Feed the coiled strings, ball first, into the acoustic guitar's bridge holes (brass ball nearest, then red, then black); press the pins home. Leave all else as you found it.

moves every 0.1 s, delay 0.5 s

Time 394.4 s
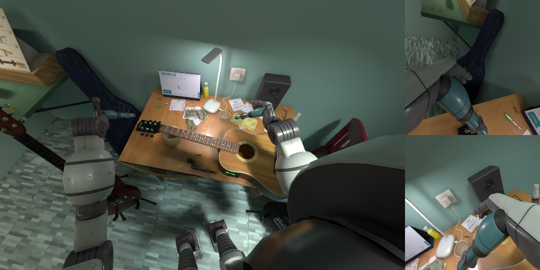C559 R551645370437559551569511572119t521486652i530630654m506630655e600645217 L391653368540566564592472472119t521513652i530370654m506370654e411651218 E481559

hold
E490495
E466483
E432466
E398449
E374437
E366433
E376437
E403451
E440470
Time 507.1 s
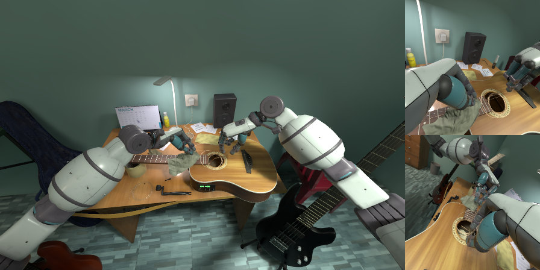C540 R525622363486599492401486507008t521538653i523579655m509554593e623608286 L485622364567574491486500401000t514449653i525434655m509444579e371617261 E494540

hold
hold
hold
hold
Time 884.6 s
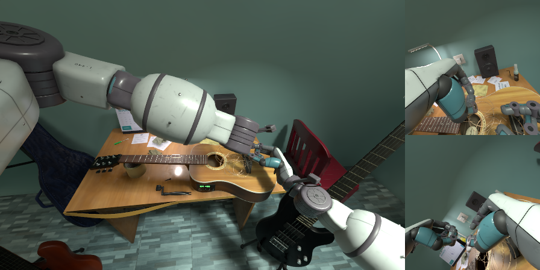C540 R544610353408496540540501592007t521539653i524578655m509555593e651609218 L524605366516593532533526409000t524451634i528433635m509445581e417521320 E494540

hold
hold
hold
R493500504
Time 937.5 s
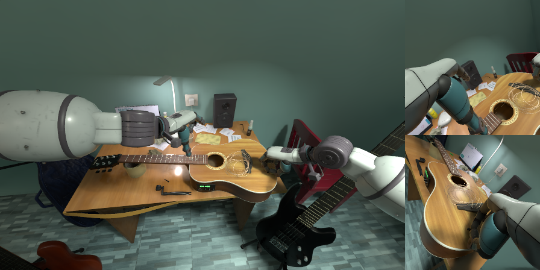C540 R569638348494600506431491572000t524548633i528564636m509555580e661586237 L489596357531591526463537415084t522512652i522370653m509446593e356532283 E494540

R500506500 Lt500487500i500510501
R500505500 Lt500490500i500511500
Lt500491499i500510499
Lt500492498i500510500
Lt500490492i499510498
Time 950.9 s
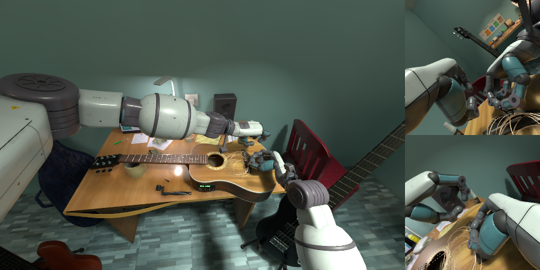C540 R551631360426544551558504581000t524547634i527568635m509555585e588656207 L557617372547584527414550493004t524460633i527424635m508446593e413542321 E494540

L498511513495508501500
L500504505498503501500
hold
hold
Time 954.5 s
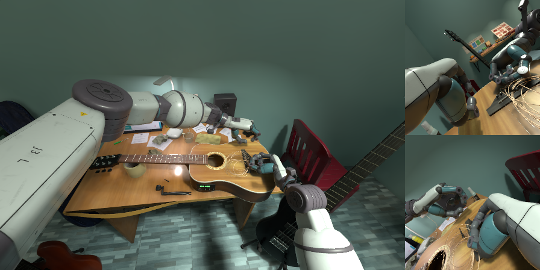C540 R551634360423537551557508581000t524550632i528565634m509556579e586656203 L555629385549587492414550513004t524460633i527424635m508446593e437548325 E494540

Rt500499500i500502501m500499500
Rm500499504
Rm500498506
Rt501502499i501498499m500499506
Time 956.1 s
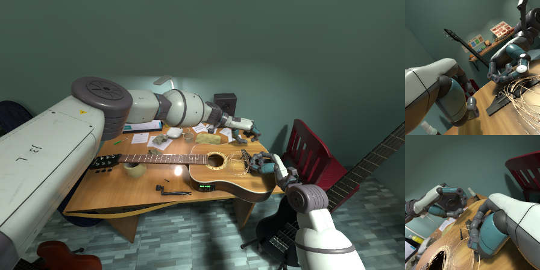C540 R552632359423537551558508581000t524548632i529567635m509555579e587656203 L556628384546588492413547514005t524460633i527424635m508446593e438546325 E494540

R486499477508484490500m500499501 L507496483504503519500e532465492
R485499477509484491500t500501500 L506496487503502515500e527474493
R484499479509484491500 L503498493e515487496
R481500482508484491500i500499500 Le506496499
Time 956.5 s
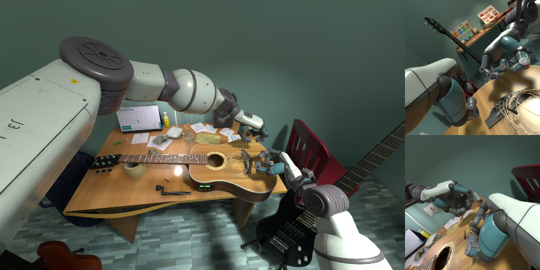C540 R553624351420540545549499587014t524534634i526582635m508555591e598651200 L557621378523597496405524520005t524460633i527424635m508446593e443528325 E494540

R477499484508484490500
R475498487509484490500
R474499488508484491500
R472499490508484491500
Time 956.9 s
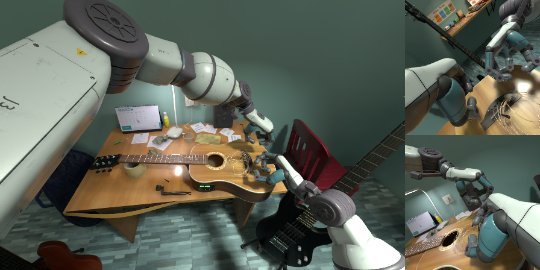C540 R548624341418547533529483594013t524534633i526582635m508554593e617640195 L558620373501600500403501524005t524460633i527424635m508446593e454515322 E494540

R470498492508484490500e524479534
R467499495508484490500e517485538
R465498497508484490500
R464499498508484491500
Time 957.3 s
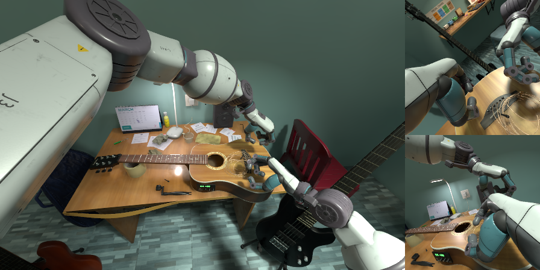C540 R539624334420555522505469595013t524535633i526581635m508554593e634627197 L559619372500600500403500524005t524460633i527424635m508446593e456513321 E494540

R465498498509484491500
R465498498509485490500
R464498498508485490500
R463498498508484490500
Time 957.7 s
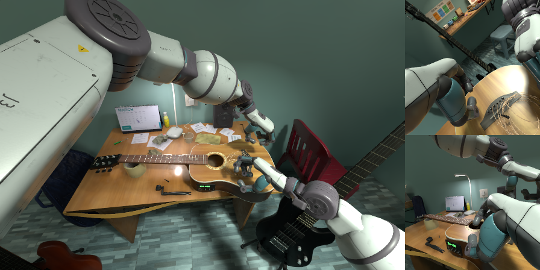C540 R527624330424564512480459589012t524535633i526581635m508554593e643620210 L559619373500600500403500524005t524460633i527424635m508446593e456514322 E494540

R463498498508484490500
R463498498509485490500
R463499497508485490500e475512543
R463498497508484490500
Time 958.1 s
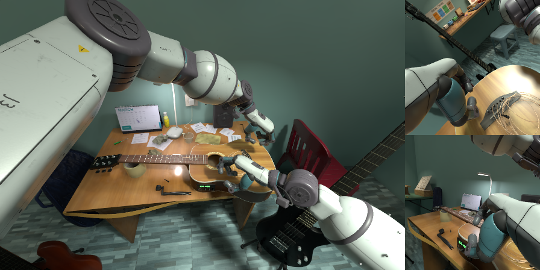C540 R513624329432573505456454577012t524535633i526581635m508554593e644618228 L559619372500600500403500524005t524460633i527424635m508446593e456514322 E494540

R463498497508484491500
R464498498509485491500
R464500498508485490500
R464500500508485490500
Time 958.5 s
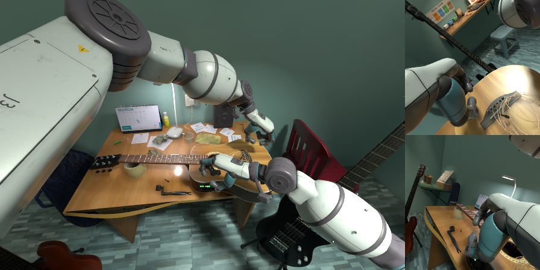C540 R499624327442582501435453560012t524535633i526581635m508554593e638620245 L559619372500600500403500524005t524460633i527424635m508446593e456514322 E494540

R465502503508485490500
R468506507508485490500
R469509511508484490500
R471511515508484490500
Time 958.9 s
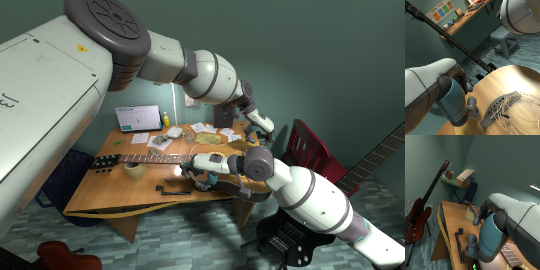C540 R484624326454589500418457538012t524535633i526581635m508554593e627624262 L559619372500600500403500524005t524460633i527424635m508446593e456513321 E494540

R472514519509485490500
R473517523509485490500
R474519525508485490500
R476519525508486491500
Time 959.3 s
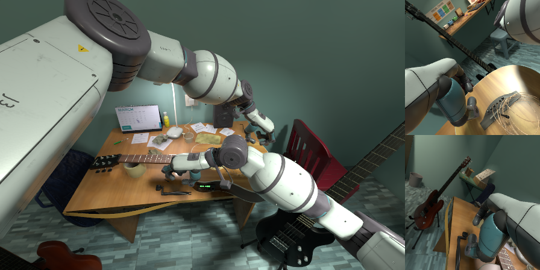C540 R471626328467594502407467515012t524535633i526581635m508554593e613623280 L559619372500600500403500524005t524460633i527424635m508446593e456514322 E494540

R479521523508486491500
R484522519507489493500
R490523515
R496525510501499499500
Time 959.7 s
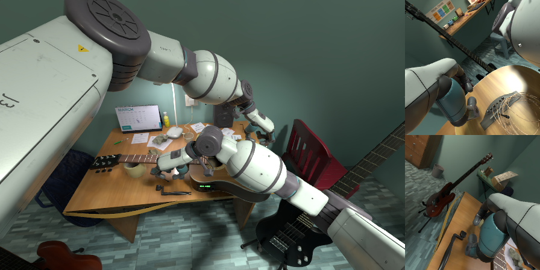C540 R461632336479598508403480490012t524535633i526581635m508554593e598620295 L559619372500600500403500524005t524460633i527424635m508446593e456514322 E494540

R499525508
R499520505
R499511502
hold
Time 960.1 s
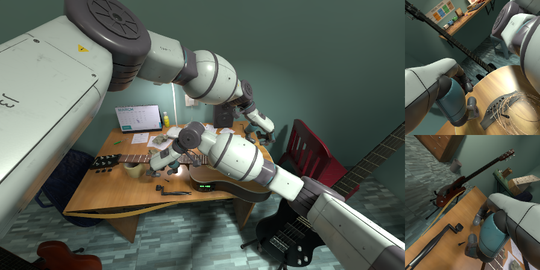C540 R454640344488598514404492473012t524535633i526581635m508554593e585616305 L559619372500600500403500524005t524460633i527424635m508446593e456514321 E494540

hold
hold
R500509503
R499519506
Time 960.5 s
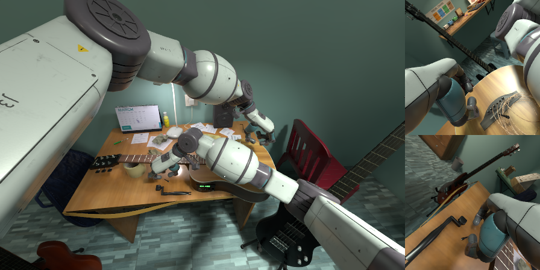C540 R452649348488598514404493472012t524535633i526581635m508554593e582618304 L559619372500600500403500524005t524460633i527424635m508446593e456514322 E494540

R498524507
R498520506
R499516504
R500513502
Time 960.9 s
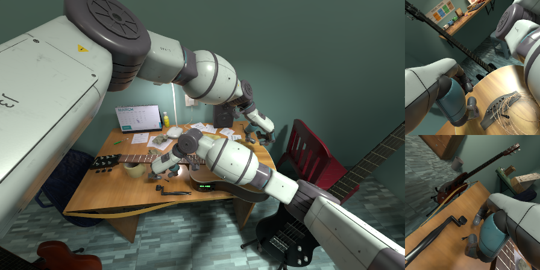C540 R452650348488598515404493472012t524535633i526581635m508554593e582618304 L559619372500600500403501524005t524460633i527424635m508446593e456514322 E494540

hold
R500503500
hold
hold
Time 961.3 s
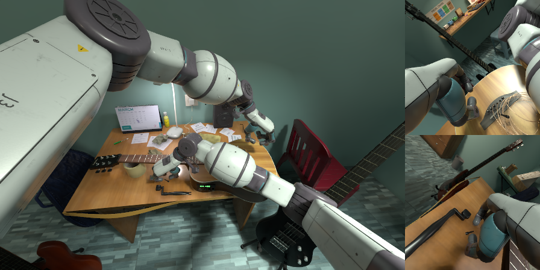C540 R452658350488598514404493472012t524535633i526581635m508554593e581621302 L559619372500600500403501524005t524460633i527424635m508446593e456514321 E494540

R500497500
R500493500
R500493499
hold
R501501499
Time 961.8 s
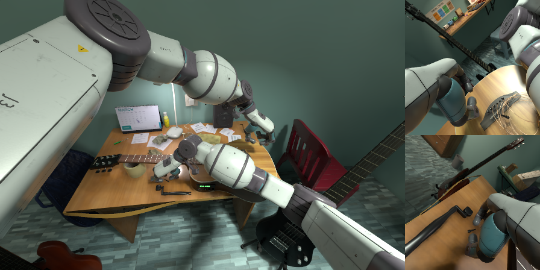C540 R452660351488598515404493472012t524535633i526581635m508554593e580621302 L559619373500600500403500524005t524460633i527424635m508446593e456514322 E494540

R500504500
R500506500
R500506500
hold
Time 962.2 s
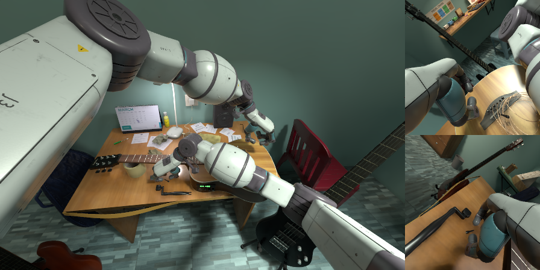C540 R452658350488598515404493472012t524535633i526581635m508554593e581621302 L559619372500600500403501524005t524460633i527424635m508446593e456514321 E494540

hold
hold
Rt500502500i500497500
Rt500504500i500495500
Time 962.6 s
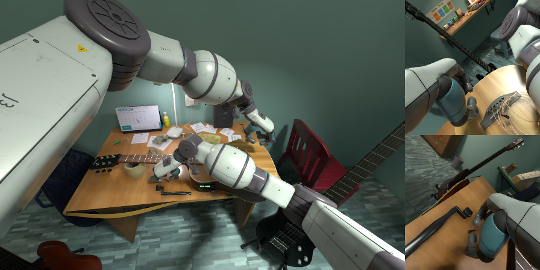C540 R452660350488598514404493472012t524535633i526581635m508554593e581621301 L559619372500600500403501524005t524460633i527424635m508446593e456514322 E494540

hold
Ri501495500
Ri501495500
Rt500501500
Rt500503500i500495500
R500501500t500504500i500495500
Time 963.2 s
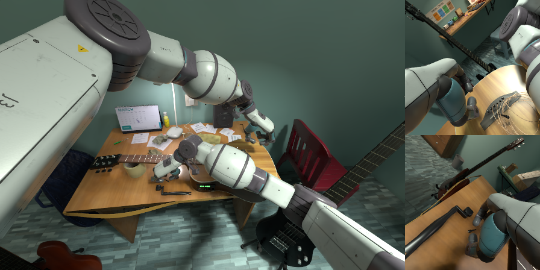C540 R452660350488598514404493472010t524537633i526579635m508554593e581622301 L559619372500600500403501524005t524460633i527424635m508446593e456514322 E494540

hold
Rt500504500i500496500
Rt500504500i500496500
Rt500504500
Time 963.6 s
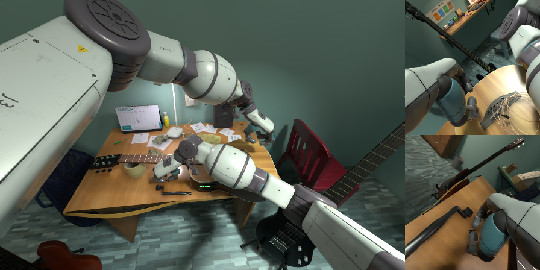C540 R452660350488598514404493472004t524539633i527573635m508554593e581622301 L559619372500600500403501524005t524460633i527424635m508446593e456514322 E494540

Rt500504500
Rt500504500i500499501
Rt500504500
Rt501500499
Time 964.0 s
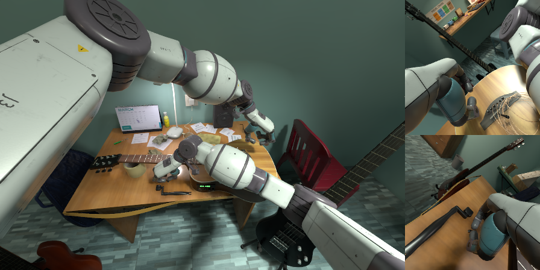C540 R452660350488598514404493472000t524543633i527569635m508554593e581622301 L559619372500600500403501524005t524460633i527424635m508446593e456514322 E494540

Rt501501499i501498499m500500498
Rt501502498m500499496
Ri500497499
Rt500503499i500497499m500500496
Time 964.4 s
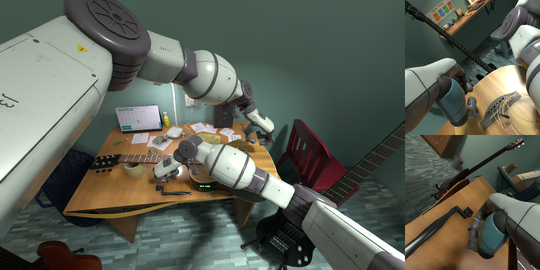C540 R452660350488598514404493472000t524548633i528566635m508554593e581622301 L559619372500600500403501524005t524460633i527424635m508446593e456514322 E494540

R502498501500503500500m500500496
R503496502500506500500m500500496
R506496502500510500500m500500496
R508498502500514500500t500502499i500498499
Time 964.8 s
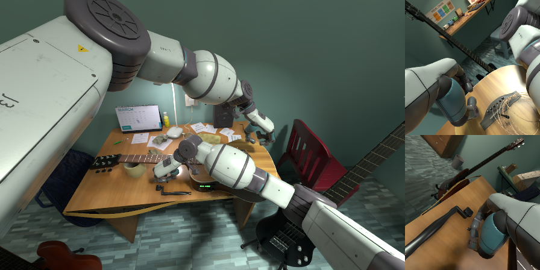C540 R452660350488598514404493472000t524548633i528566635m508554591e581622301 L559619372500600500403501524005t524460633i527424635m508446593e456514322 E494540

R509500501501516500500i500499499m500501498
R508501501501515500500m500501500
R505503500500509500500m500501501
R503504500500504500500i500498499
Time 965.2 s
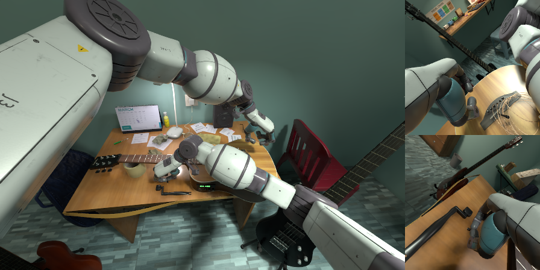C540 R452660350489598515403493476000t524548633i528565635m508554586e582622301 L559619372500600500403501524005t524460633i527424635m508446593e456514322 E494540

R501504500
hold
hold
Rt500501500i500499500
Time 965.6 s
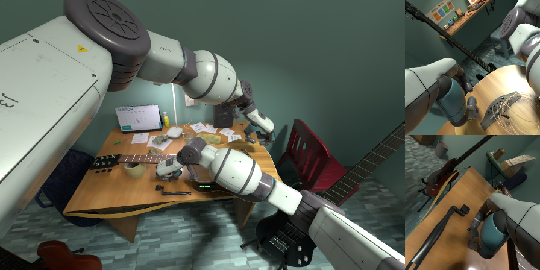C540 R456659351492598517400493496000t524548633i528565635m508554583e585624297 L559619372501600500403501524005t524460633i527424635m508446593e456514322 E494540

Rt501500500i500499500
Rt500499500i500501500
hold
Rt500498500i500502500
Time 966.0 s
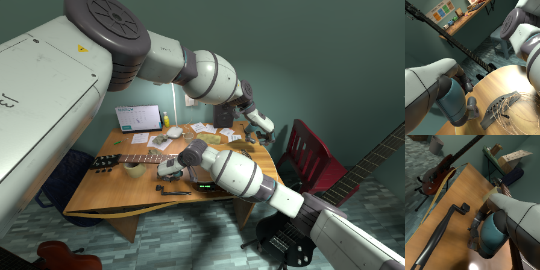C540 R456660351493598517400493499000t524548633i528565635m508555584e586625296 L559619372500600500403501524005t524460633i527424635m508446593e456514322 E494540

Rt500498500i500502500
Rt500495500i499507500
Rt500492500i498513500m500499504
Rt500492500m500498505
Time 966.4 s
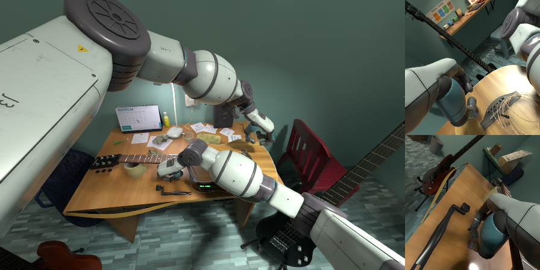C540 R456660351493598517400493499000t524548633i528566635m508555584e586625296 L559619372500600500403501524005t524460633i527424635m508446593e456514322 E494540

Rt500493501i499505501m500498505
Rt501495501m500501505
Rt501496501
Rm500501502
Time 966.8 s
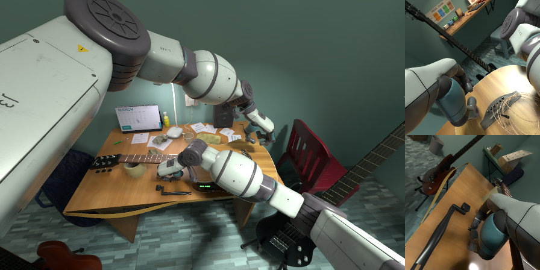C540 R456660351493598517400493499000t524544633i527570635m508555584e586625296 L559619372500600500403501524005t524460633i527424635m508446593e456514322 E494540

Rm500500501
Rt500499500m500500501
Rt500503499i501497499m500500499
R500497500m500500497
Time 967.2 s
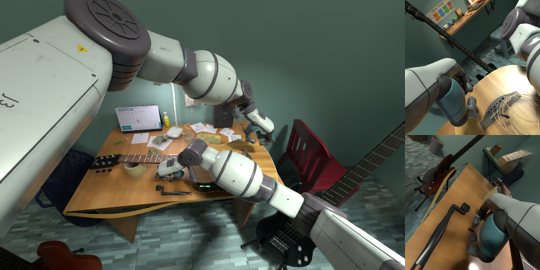C540 R456660351493598517400493499008t524537633i526578635m508554591e586625296 L559619372500600500403501524005t524460633i527424635m508446593e456514322 E494540

R500491499i500498499m500499496
R500485496503500500500m500500496
R500483492507500501500t499500501i499502501m500500503
R500483489512501501500m500500503
R501483487515501501500m500500503
R500485489513501501500m500501502
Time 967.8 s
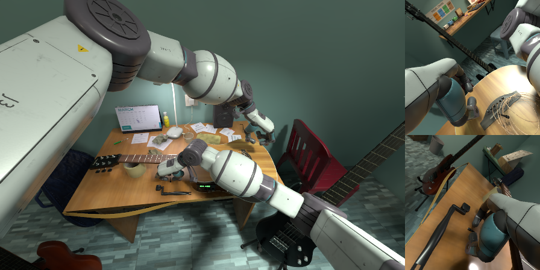C540 R456660351493598517400493499007t525538632i527576635m508554591e586625296 L559619372500600500403501524005t524460633i527424635m508446593e456514322 E494540

hold
R500499498502500500500
R500501500
L500501500
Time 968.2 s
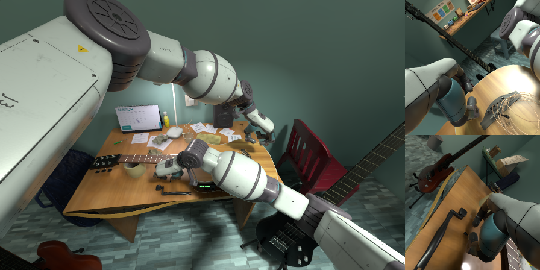C540 R456653349492596528400492499006t524539633i526577636m509554591e589625295 L559619372501600500403501524005t524460633i527424635m508446593e456514322 E494540

R500501501500499500500
R501509503500495500500
R502517506500490500500
R502520507500488500500
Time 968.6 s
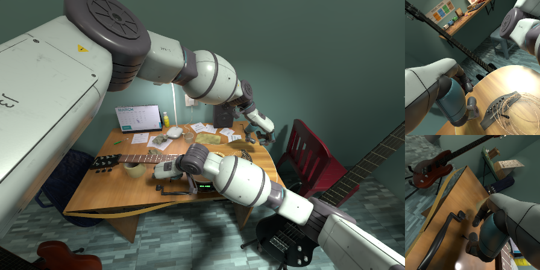C540 R457650347491592537400491499007t524539633i526577636m509555593e591626292 L559619372501600500403501524005t524460633i527424635m508446593e456514322 E494540

R502519506500490500500
R501516504
R500512502
R500506501
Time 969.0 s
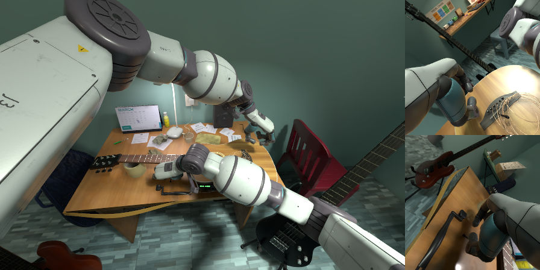C540 R457652348490592537401491494007t524539633i526577636m509555593e591626293 L559619372500600500403501524005t524460633i527424635m508446593e456514322 E494540

R500502500
hold
Rt501500501
hold
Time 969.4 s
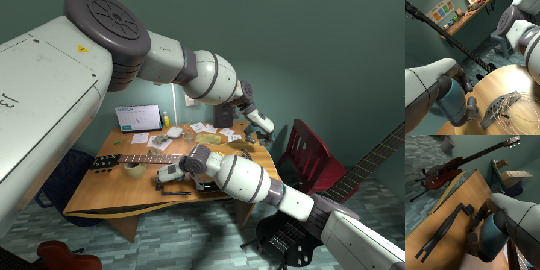C540 R457659349486592536402492483007t524539633i526577636m509555593e593624294 L559619372500600500403500524005t524460633i527424635m508446593e456514321 E494540

Rt501503501i501496500
Rt501505500i501495500
Ri501495500
Ri500495500
Rt500503500i500495500
hold
Rt500503500i501495500
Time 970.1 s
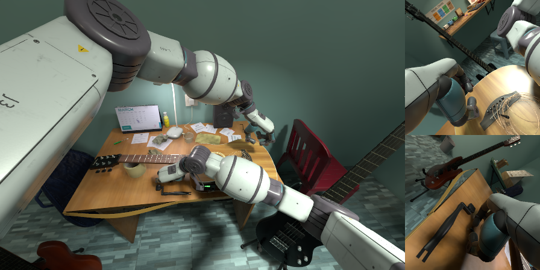C540 R457660350486592535402491483006t524539633i526577636m509555593e593624294 L559619372500600500403501524005t524460633i527424635m508446593e456514322 E494540

Rt500504500i501495500
hold
Rt500500499i499500500
Rt500502498i500498498m500500498
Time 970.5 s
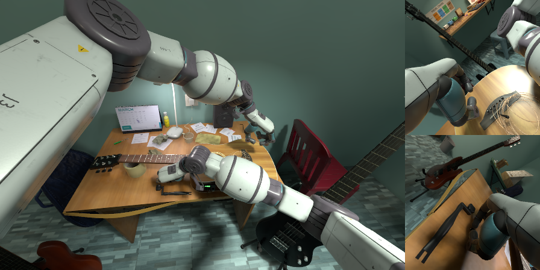C540 R457660350486592535402491483000t525544633i527571635m509555593e593624294 L559619372500600500403501524005t524460633i527424635m508446593e456514322 E494540

Ri500497498m500499496
Rt500503499
Rm500500496
Rm500500496
